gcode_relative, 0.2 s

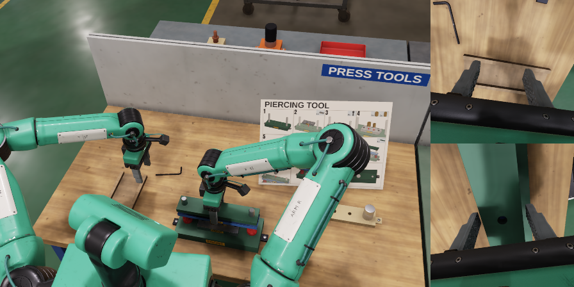R 455 -120 112, 0 0 -100, -99 12 0, 68. L 552 129 160, 0 0 -100, -99 11 0, 64. Base. Camera -319 -281 1231, 68 13 -72, 13 -99 -6

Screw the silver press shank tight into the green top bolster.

T1 G91 G1 X-0.3 Y0.1 Z7.1
